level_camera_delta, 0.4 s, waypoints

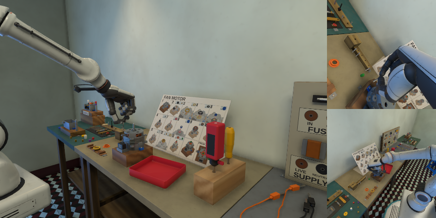R -189 220 887, 23 97 -2, 45 -9 89, 0, tips 25 54 155, 27 77 157, 9 63 97, -14 58 87, -30 57 79. Base. Camera 366, 0 17 99, 100 1 0

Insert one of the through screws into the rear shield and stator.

R498487478499477500500t500504498i500498498m500500500r500500500l500501499 B500499500
